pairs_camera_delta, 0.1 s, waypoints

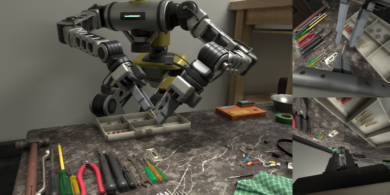R 4 24 713, 54 78 -32, 36 14 92, 23. L 39 57 695, -62 76 19, 41 10 91, 2. Camera 739, 0 -96 -27

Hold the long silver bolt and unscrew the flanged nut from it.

R: position x=+1 y=+0 z=+0 rotation rx=+16.4 ry=+23.7 rz=-10.0 | L: position x=+0 y=+0 z=+0 rotation rx=-0.3 ry=+0.5 rz=-0.4 grip=-2
